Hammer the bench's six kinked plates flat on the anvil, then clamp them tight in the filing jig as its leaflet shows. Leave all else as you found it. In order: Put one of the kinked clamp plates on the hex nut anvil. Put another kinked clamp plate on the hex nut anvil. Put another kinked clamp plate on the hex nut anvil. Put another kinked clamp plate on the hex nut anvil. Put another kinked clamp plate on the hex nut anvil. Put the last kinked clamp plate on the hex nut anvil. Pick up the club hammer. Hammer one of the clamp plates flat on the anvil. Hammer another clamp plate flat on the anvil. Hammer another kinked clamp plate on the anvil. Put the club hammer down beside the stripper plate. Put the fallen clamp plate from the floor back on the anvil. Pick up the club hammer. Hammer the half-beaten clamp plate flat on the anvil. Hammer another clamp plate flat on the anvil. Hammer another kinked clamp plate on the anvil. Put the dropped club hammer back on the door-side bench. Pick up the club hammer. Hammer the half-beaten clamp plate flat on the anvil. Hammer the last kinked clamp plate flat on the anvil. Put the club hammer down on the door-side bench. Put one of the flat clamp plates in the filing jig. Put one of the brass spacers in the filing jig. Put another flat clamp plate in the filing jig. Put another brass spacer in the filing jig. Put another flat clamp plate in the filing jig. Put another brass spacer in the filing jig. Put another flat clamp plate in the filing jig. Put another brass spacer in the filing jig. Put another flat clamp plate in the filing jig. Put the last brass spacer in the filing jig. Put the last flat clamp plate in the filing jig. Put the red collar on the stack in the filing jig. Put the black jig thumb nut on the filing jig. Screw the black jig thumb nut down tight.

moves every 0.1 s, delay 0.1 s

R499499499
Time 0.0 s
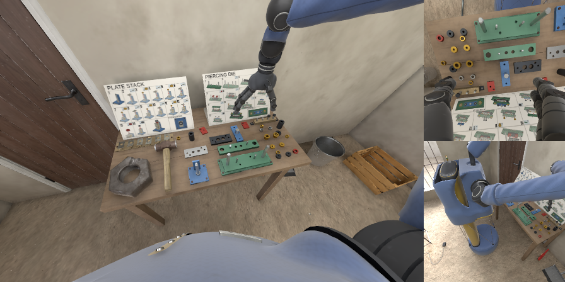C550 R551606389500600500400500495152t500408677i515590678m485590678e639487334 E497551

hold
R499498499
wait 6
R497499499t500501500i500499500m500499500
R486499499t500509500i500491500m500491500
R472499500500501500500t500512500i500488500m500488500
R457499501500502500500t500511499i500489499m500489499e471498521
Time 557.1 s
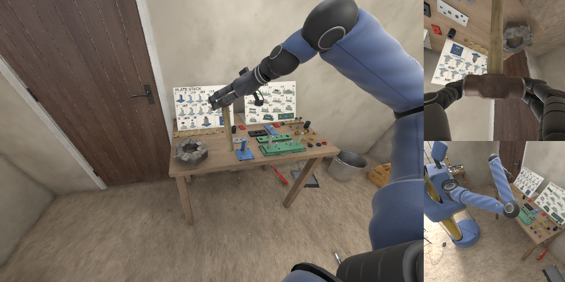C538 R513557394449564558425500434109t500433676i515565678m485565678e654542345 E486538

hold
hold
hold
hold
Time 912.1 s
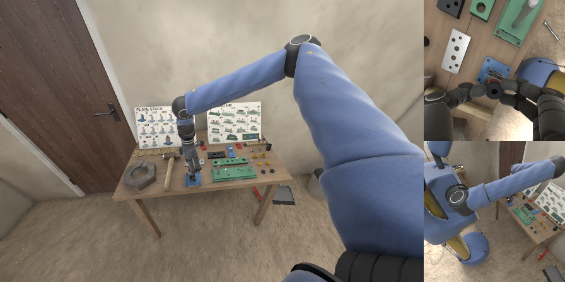C538 R473647379500600497532497405023t500475658i515520660m485520660e571518381 E486538

R499498499500550499500
R499498499500550500500e510515502
R500499499500550500500
R500499499500551500500e509514502
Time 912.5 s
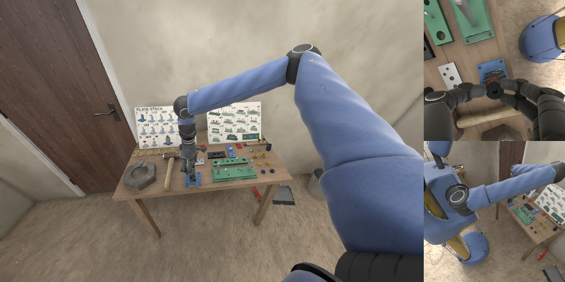C538 R473647379498600497462497408023t500475658i515520660m485521660e575523382 E486538

R499499499499550500500
R499499499499550500500e505511501
R500499499500550499500
R499498499500550499500
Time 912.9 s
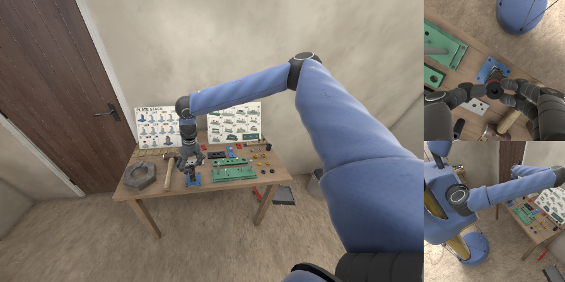C538 R472647380497600499406497465023t500475658i515520660m485521660e576527383 E486538

R499499499500550500500e506514502
R500499499500550500500
R499498499500550500500e501509501
R499499499499550500500
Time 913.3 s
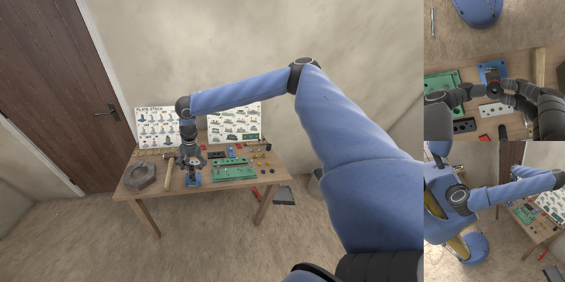C538 R472647380497600501407497536023t500475658i515520660m485520660e578532383 E486538

R499499499499550500500e500509501
R499499499500546499500
R499499499500528499500
R499499499500510500500
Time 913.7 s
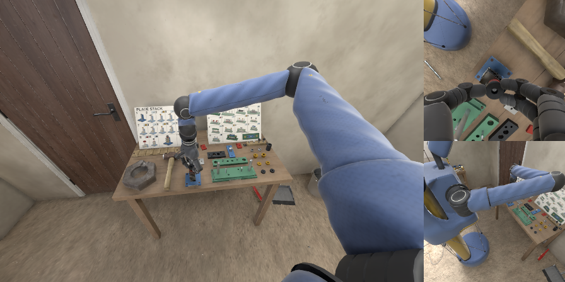C538 R472647379498600502442497581023t500475658i515520660m485520660e577535384 E486538

hold
hold
Rt500504498i500496498m500495498
Rt500501500i500499500m500499500
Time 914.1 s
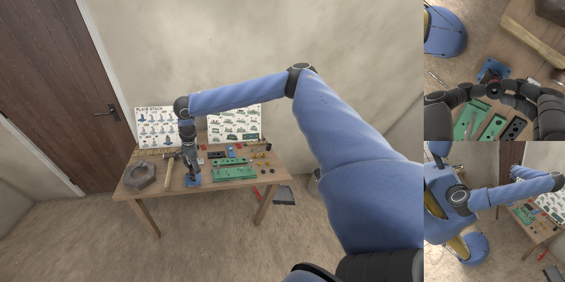C538 R472647380498600502445497583025t500473659i515520660m485521660e577535384 E486538

Rt500499500i500501500m500501500
Rt500498500i500502500m500502500
Rt500497500i500504500m500504500
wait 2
Rt500501500i500503500m500502500
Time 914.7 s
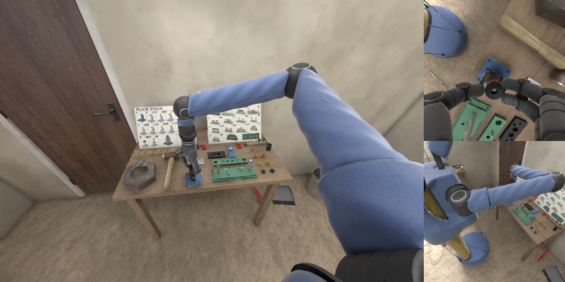C538 R472647380498600502445497583031t500470659i515524660m485525660e577535384 E486538

R500498498500495500500
R500498499500478500500
R499499499500460500500t500501500e502494499
R499499499500452500500
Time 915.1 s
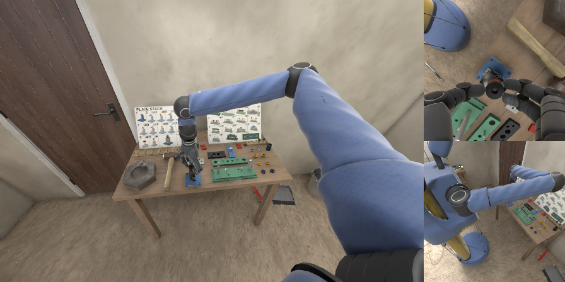C538 R473647379498600501423497563031t500472659i515526661m485526660e577533384 E486538

R499498499501450500500
R499498499500450500500e501492499
R500499499500450500500
R499499499500450500500e499491499
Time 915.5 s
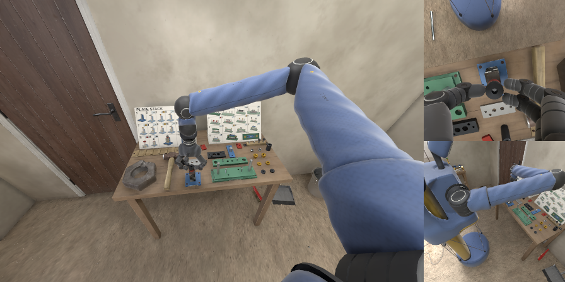C538 R473648380497600499400497496031t500472659i515526661m485526660e577530383 E486538

R499499499500450500500
R499498499500450500500e495488498
R499499499500450500500
R499498499500450500500
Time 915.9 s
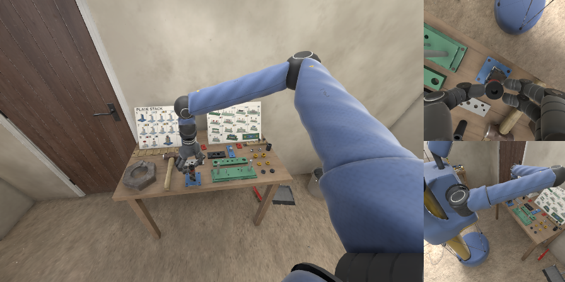C538 R472647379499600498428497430031t500472659i515526661m485526660e575524382 E486538

R499498499500451500500e495490499
R499499499501450501500
R499499499501450500500e492486498
R500499498500450500500
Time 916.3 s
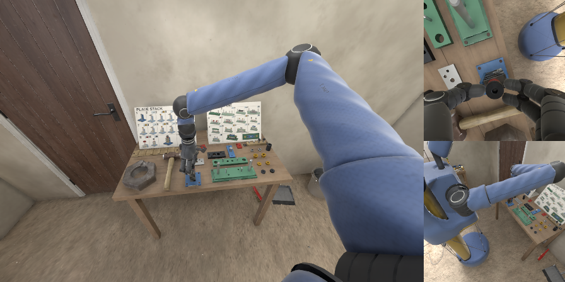C538 R472647379500600497492497400031t500472659i515526661m485526660e572520382 E486538

R499498499500450500500
R499498499500451500500e493489498
R499499499501450500500
R499499498500450500500e491486497
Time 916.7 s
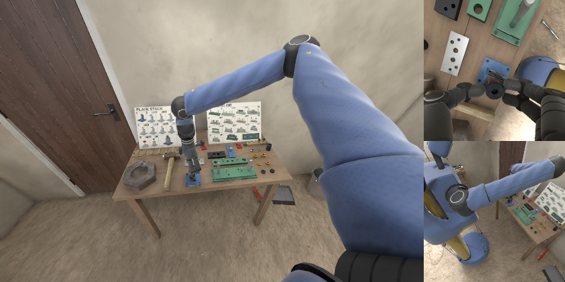C538 R472648379502600498568497426031t500472659i515526661m485526660e568514381 E486538

R500499499500450500500
R499498499500449500500
R500499498501448500500e493487496
R499498498501448500500
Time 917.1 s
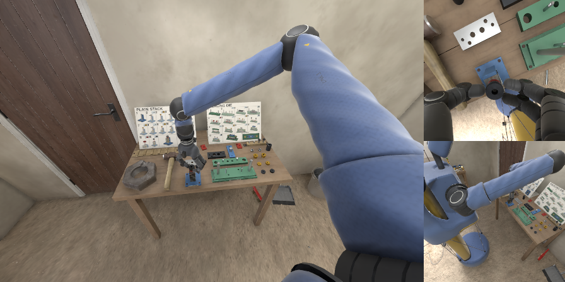C538 R473647380503600500598497482031t500472659i515526661m485526660e564508379 E486538

R499498498500448500500e493485495
R499498499500449500500
R500499499500450500500
R500499499500449500500e497489496
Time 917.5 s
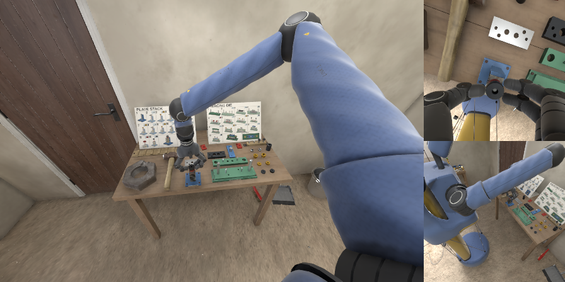C538 R473647379502600502579497561031t500472659i515526661m485526660e561502377 E486538

R500498499500450500500
R499498499500450500500e497488495
R499499499500450500500
R500499499500460500500
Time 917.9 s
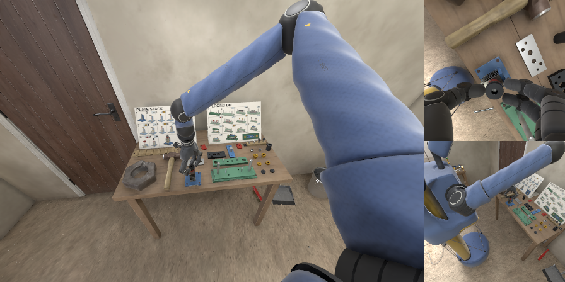C538 R473647380501600503519497598031t500472659i515526661m485526660e559496375 E486538

R500499498500481500500
hold
hold
hold
Rt500505500i500494500m500495500
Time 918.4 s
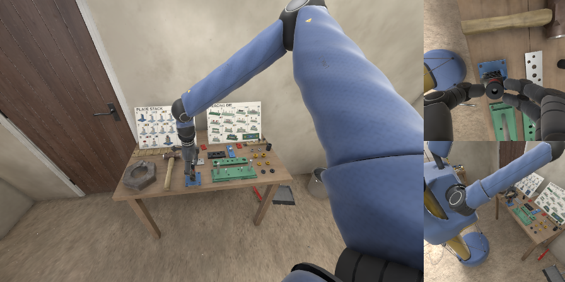C538 R473647379500600503510497599031t500472659i515526661m485526660e559495374 E486538

hold
Rt500500499m500495500
Rt500499499i500499499m500499499
Rt500503498i500497498m500498498
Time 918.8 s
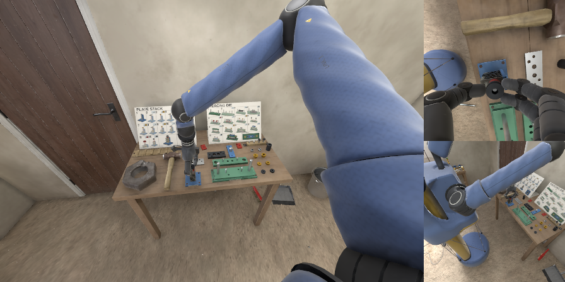C538 R473647379500600503510497599026t500473658i515522660m485522660e559495374 E486538

Rt500507497i500495497m500496497
Rt500509496i500494497m500495497
R499498499t500508497
R499498500500511500500t500508497i500494498m500494499e502503502
R499498500500530500500
